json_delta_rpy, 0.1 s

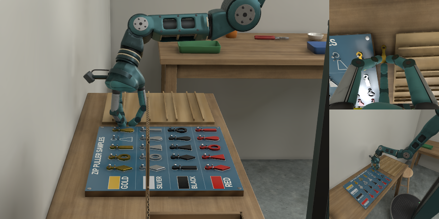R 507 92 818, -1 0 -100, -54 -84 1, 12, tips 0 -14 152, 12 7 152, -12 7 152. Base. Camera 461 1393 1302, -4 -94 -33, -100 4 2

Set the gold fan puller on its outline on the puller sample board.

{"arm": {"position": {"x": 0.1, "y": -0.1, "z": -0.4}, "grip": 0.02, "thumb": {"thumb_x": 0.0, "thumb_y": 2.7, "thumb_z": -0.1}, "index": {"index_x": -2.1, "index_y": -1.0, "index_z": 0.0}, "middle": {"middle_x": 2.0, "middle_y": -1.1, "middle_z": 0.0}}}
